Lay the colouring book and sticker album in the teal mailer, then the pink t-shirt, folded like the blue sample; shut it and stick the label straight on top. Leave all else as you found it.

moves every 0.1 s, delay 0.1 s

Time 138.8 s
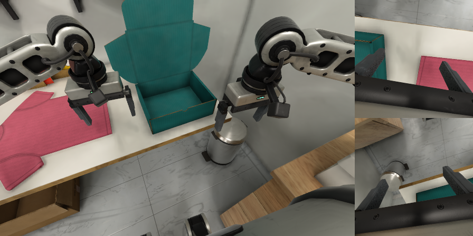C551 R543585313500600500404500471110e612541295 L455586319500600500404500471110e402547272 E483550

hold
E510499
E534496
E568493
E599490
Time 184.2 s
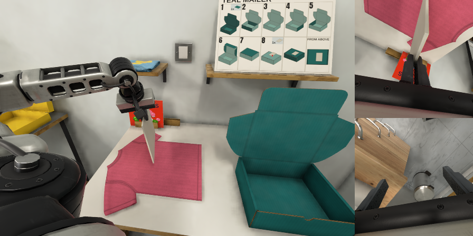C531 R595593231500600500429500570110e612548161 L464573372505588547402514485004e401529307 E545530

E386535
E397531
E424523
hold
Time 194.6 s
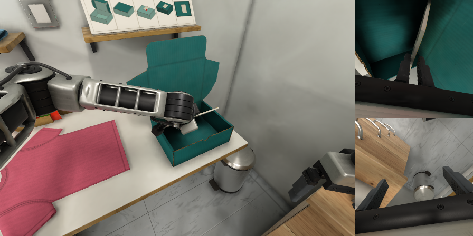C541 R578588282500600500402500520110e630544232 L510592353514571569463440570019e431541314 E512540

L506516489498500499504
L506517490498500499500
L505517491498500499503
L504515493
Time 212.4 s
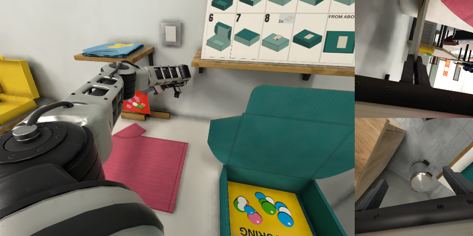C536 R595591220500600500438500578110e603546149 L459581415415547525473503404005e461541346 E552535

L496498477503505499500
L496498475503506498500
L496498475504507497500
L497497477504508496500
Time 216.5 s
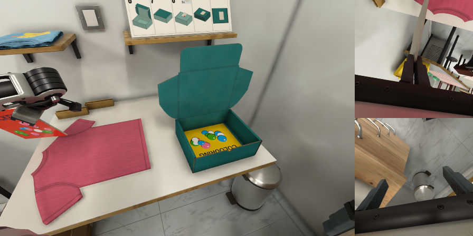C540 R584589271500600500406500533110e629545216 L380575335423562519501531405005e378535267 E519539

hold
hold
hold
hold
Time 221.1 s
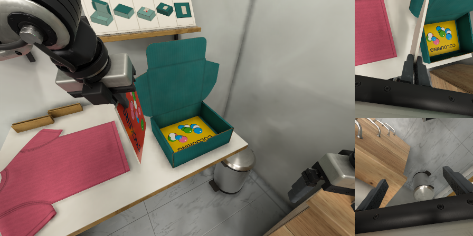C541 R578589282500600500402500520110e630544232 L470554323505587548599490508005e397523295 E512540

L522492509506493489500
L523494508506494489500
L523498509505493488500
L523501509504493488500
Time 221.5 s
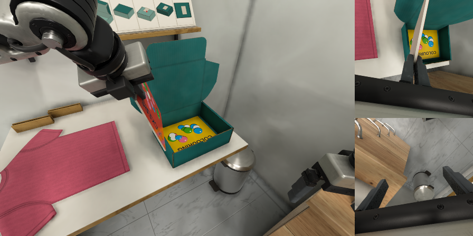C541 R578589282500600500402500520110e630544232 L481551327514581557595472516005e402523299 E512540

L523504510503493488500
L523507510502493488500
L521507510502493488500
L519506511502492488500
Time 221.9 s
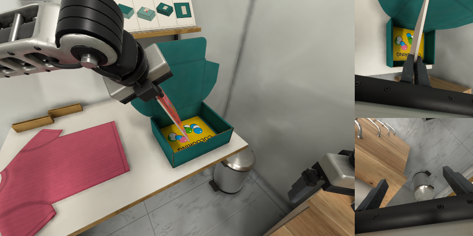C541 R578589282500600500402500520110e630544232 L491553332522575562585454525005e407526303 E512540

L518508512501492489500
L518511513501492489500e511508507
L519515515501493490500
L519520516501495492500
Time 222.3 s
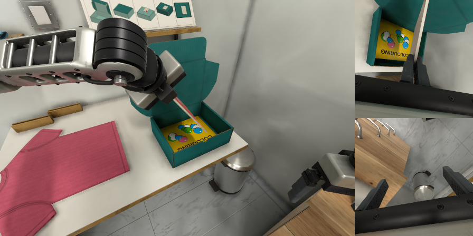C541 R578589282500600500402500520110e630544232 L499557338526570567572440534005e413529307 E512540

L517526515
L516529512
L515527510
L513524509
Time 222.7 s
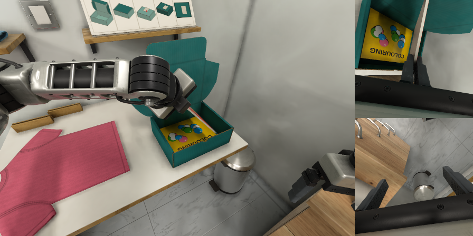C541 R578589282500600500402500520110e630544232 L507570345528568568568436536005e420538311 E512540

L511521507e509510503
L510518506e510506503
L509515505
L507511503
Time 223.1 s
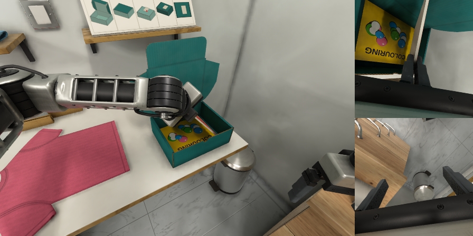C541 R578588282500600500402500520110e630544232 L512578347528568568568436536005e424541312 E512540

L504506501
hold
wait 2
L500499500501500499500
L500500500
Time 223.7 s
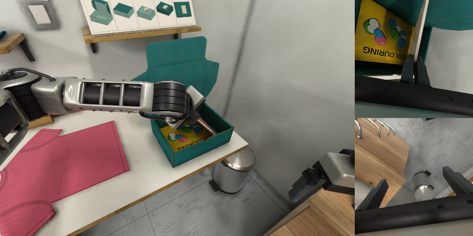C541 R578588282500600500402500520110e630544232 L513580348528568568568436536005e426542312 E512540

L502504502
L505508503
L506509503
L506508503501500499500
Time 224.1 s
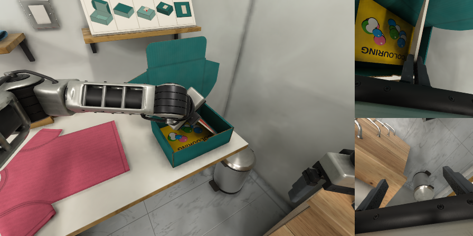C541 R578588282500600500402500520110e630544232 L514582349528568568568436536005e426544312 E512540

L504506502
L503503501500500500510
L502500501500500500505
L501500500500500500497
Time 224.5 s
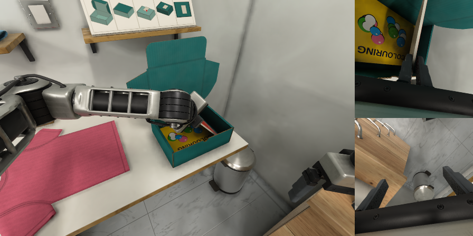C541 R578588282500600500402500520110e630544232 L516585350529567568567435536015e428546313 E512540

L497503498500500501500
L493508496499500502504
L489512495
L488514494499500502504
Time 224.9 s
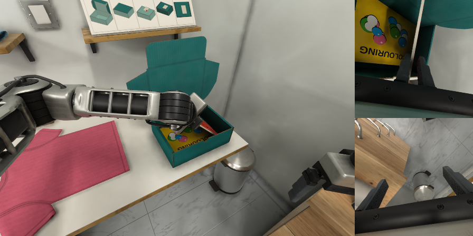C541 R578588282500600500402500520110e630544232 L514587349528568568568436536015e426547312 E512540

L487517494499500502500e492504496
L488519493499500503504e491505496
L488521494498499503500e494505497
L489522495498499503503
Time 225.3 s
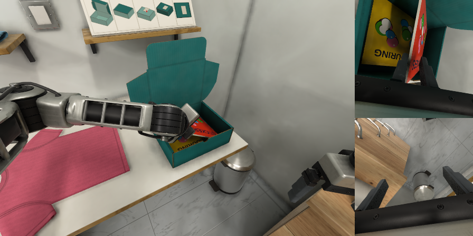C541 R578589282500600500402500520110e630544232 L509594346526570567570439537023e424549311 E512540

L491520496499500502500
L493517496499500502500
L495514497
L497510498500500501500
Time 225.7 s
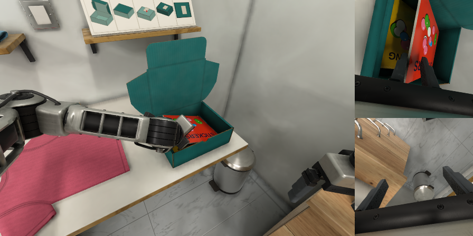C541 R578589282500600500402500520110e630544232 L505604344522572565572443539026e422553309 E512540

L497503496
L497495494
L498491492
L497490491
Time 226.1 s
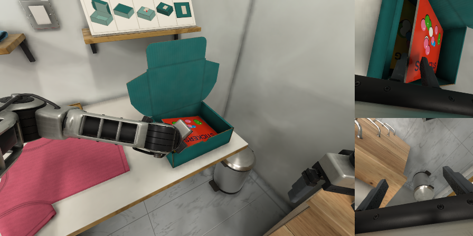C541 R578589282500600500402500520110e630544232 L504604342522572565573443539026e420553309 E512540

L497489491
L497488492
L497486492e498491501
L498483493e498488502
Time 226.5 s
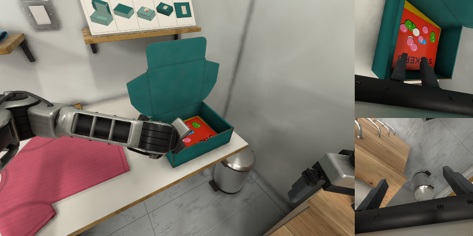C541 R578589282500600500402500520110e630544232 L503599338522572565572443539026e419552308 E512540

L498481493
L498480495
L499487497
hold
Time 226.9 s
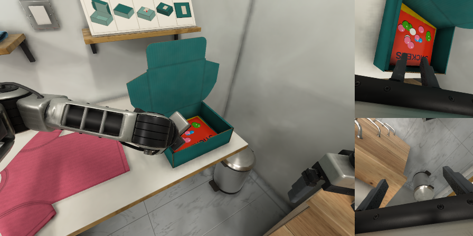C541 R578589282500600500402500520110e630544232 L502591335522572565572443539026e418547309 E512540

L500500500
L500500500
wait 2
L500500501
L501500501
hold
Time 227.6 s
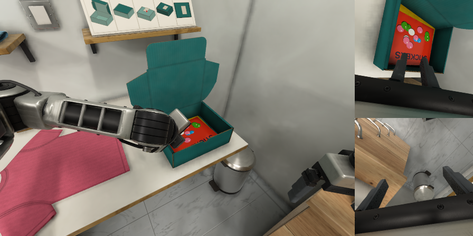C541 R578589282500600500402500520110e630544232 L502590335522572565573443539026e418546309 E512540

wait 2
B501500501
B501500505
B500500510
B500500516
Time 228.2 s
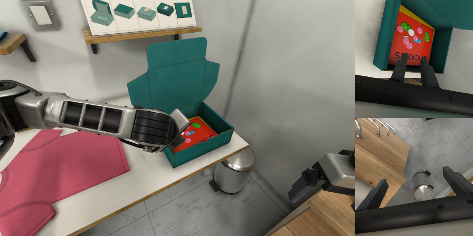C541 R578589282500600500402500520110e629544232 L502590335522572565573443539026e418546309 E512540

B500500522
L499500501 B500500527
B500500532
B500500536
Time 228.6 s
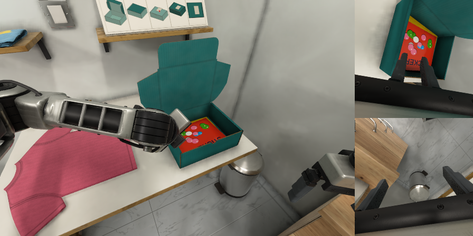C541 R578589282500600500402500520110e630544232 L502590335522572565573443539026e418546309 E512540

B500500541
R499500501 B500500546
B500500551
B500500555
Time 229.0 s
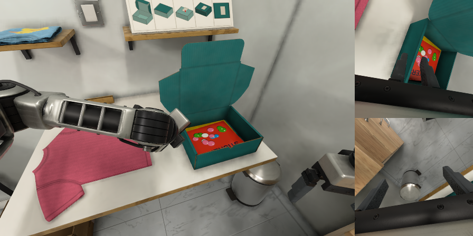C541 R578589282500600500402500520110e629544233 L502590335522572565573443539026e418546309 E512540

B500500559
L499500500 B500500563
B500500567
B500500570
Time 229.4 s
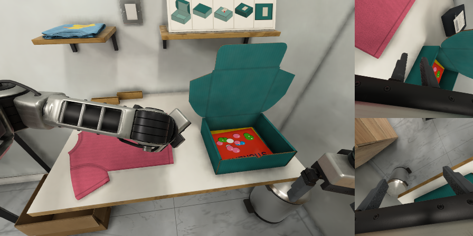C541 R578589282500600500402500520110e629545233 L501590335522572565573443539026e418546309 E512540

B500500572
B500500575
B500500577
B500500579
